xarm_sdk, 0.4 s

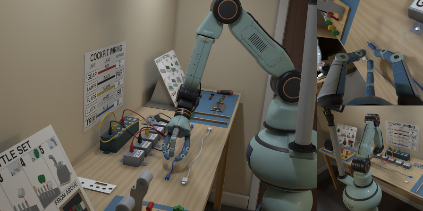R 358 280 67, 0 71 -71, 0 -71 -71, 23, tips 0 -20 147, 16 10 146, -17 10 147. Base. Camera 95 1558 636, 24 -93 -29, -96 -27 7
arm.set_servo_cartesian([358.5, 279.6, 66.9, -135.1, 0.0, -0.2])
arm.set_gripper_position(136)
arm.move_thumb(0.0, -19.5, 146.7)
arm.move_index(16.4, 9.7, 146.4)
arm.move_middle(-16.8, 10.0, 146.6)
base.move(0.0, 0.0, 0.0)

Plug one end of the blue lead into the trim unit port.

arm.set_servo_cartesian([357.0, 316.9, 28.0, -135.1, 0.1, 0.5])
arm.set_gripper_position(140)
arm.move_thumb(0.0, -19.1, 146.9)
arm.move_index(17.1, 9.7, 146.5)
arm.move_middle(-16.1, 9.8, 146.5)
base.move(-0.1, 0.1, 0.0)
